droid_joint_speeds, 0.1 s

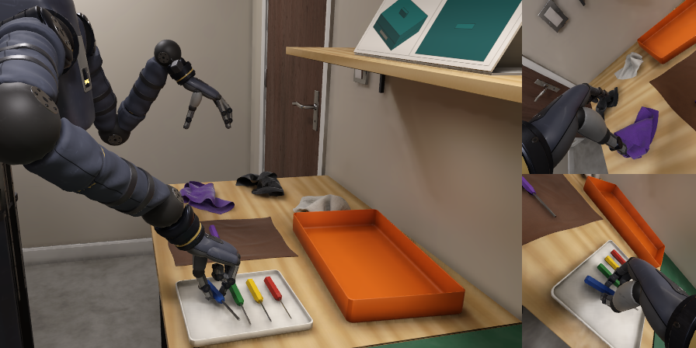R joints 25 79 -75 122 8 -33 67, 368 -306 27, 0 0 -100, 96 29 0, 5, tips 15 33 124, 16 61 125, 7 45 63, -10 42 56, -22 40 51. L joints 12 31 -2 142 29 -110 27, 414 252 239, 0 0 -100, -100 0 0, 96, tips 15 12 123, 21 -106 124, 4 -106 125, -13 -107 122, -28 -104 102. Torso joints 774. Base. Camera 264 -1173 520, 20 94 -28, 98 -20 2

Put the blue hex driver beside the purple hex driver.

[0.05, 0.08, 0.02, 0.09, 0.12, -0.03, -0.07, 1.00, 0.000, 0.000, 0.000, 0.000, 0.000, 0.000, 0.000, 0.000, 0.000, 0.000, 0.000, 0.000, 0.000, 0.000, 0.000, 0.01, 0.00, -0.01, -0.01, 0.00, 0.00, 0.00, 0.00, 0.000, 0.000, 0.000, 0.000, 0.000, 0.000, 0.000, 0.000, 0.000, 0.000, 0.000, 0.000, 0.000, 0.000, 0.000, 0.000, 0.000, 0.000, 0.00]
